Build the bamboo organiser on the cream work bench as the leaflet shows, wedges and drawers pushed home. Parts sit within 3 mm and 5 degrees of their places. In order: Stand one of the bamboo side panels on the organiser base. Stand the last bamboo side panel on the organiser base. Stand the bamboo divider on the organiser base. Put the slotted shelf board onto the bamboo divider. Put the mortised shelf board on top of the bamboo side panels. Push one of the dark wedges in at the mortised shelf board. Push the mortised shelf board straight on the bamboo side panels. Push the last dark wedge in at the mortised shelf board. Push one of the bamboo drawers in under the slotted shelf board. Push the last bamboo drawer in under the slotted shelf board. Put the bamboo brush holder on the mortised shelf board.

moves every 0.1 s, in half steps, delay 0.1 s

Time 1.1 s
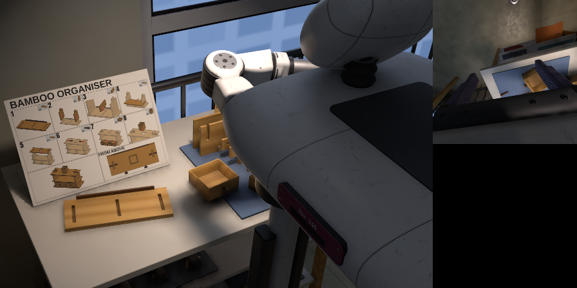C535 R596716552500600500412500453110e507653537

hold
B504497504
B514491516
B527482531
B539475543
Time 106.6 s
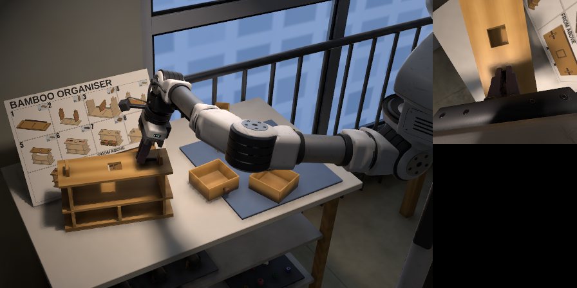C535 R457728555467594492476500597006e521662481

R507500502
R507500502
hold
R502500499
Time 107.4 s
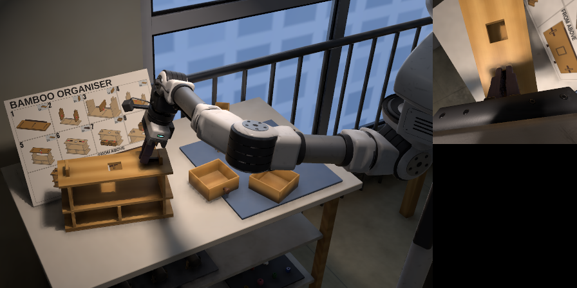C535 R458728555467594492476500597006e521661481

R505502502
R505502502
hold
hold
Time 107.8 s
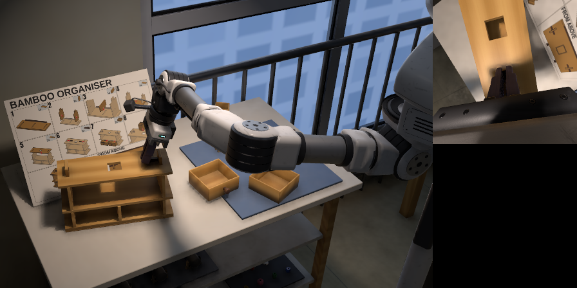C535 R459728555467594492476500597006e521661480

hold
hold
R500500500501500502514
R500500500501500502506
R502500499500500500500
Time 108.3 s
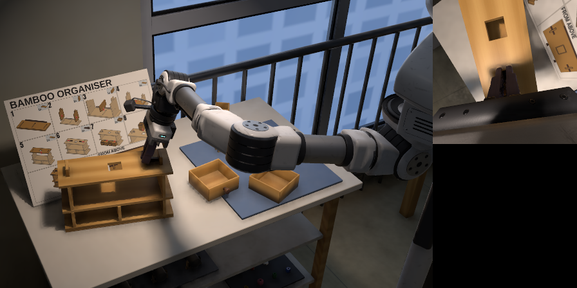C535 R459728555466594492476499597006e521661480

hold
R500500500
R490500497
R481500496
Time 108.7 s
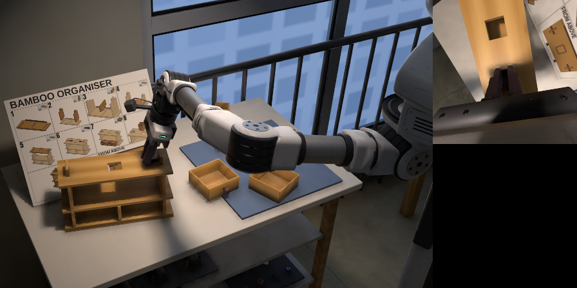C535 R459728555467594492476499597012e521661480

R479500495
R479500495
R486500497
hold
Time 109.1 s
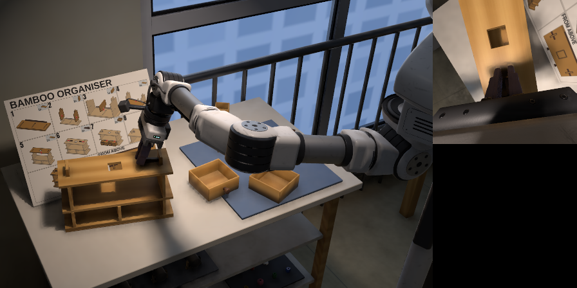C535 R454728554467594492476499597012e520662481

hold
R500500500500500500487
hold
hold
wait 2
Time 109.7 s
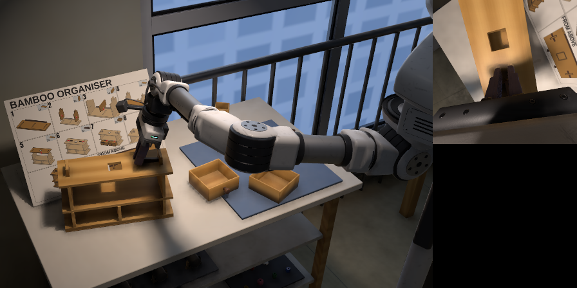C535 R454728554467594492476499597008e520662482

hold
R502500499
R509500501
R517500504
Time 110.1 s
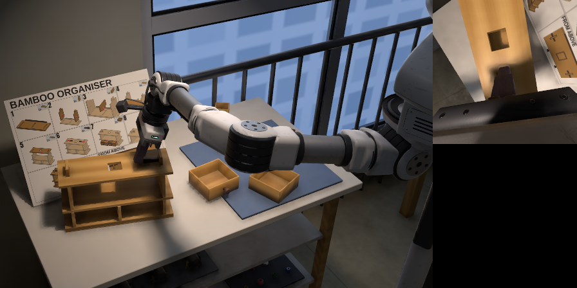C535 R455728554467594492476499597000e521662481

R522500507
R522500507
R517500504
R512500504
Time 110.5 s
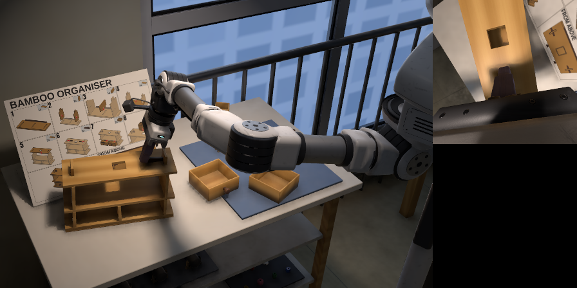C535 R459728555467594492476499597000e521661480

hold
hold
hold
R499500498502500493500
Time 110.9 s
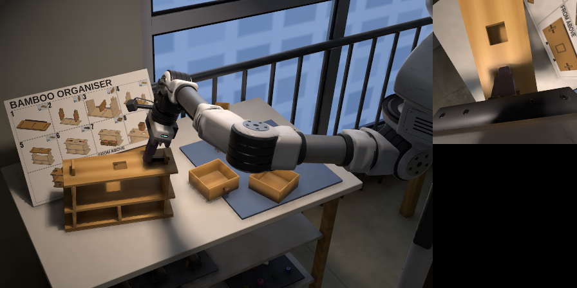C535 R460728556467594492476499597000e521661480

R497500499504500488500
R497502499507500478500
R500504500508500471500
R503504501510500469500
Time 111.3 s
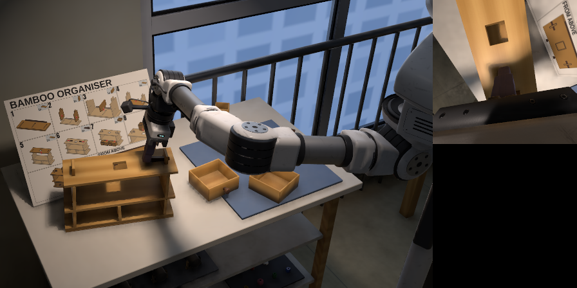C535 R460728556482598496475499597000e520664482

R503502501510500469500
R502502499508500471500
R501500502505500474500
R500502500503500486500
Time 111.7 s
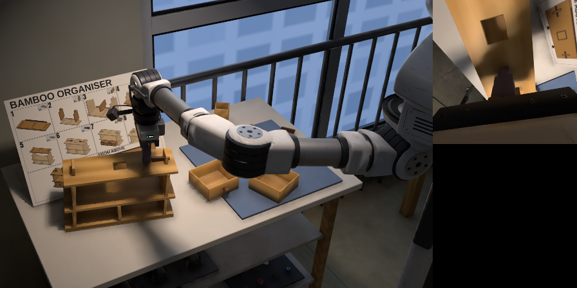C535 R460728556503600502475499597000e518668486

hold
R501500497500500500500
R500498500
hold
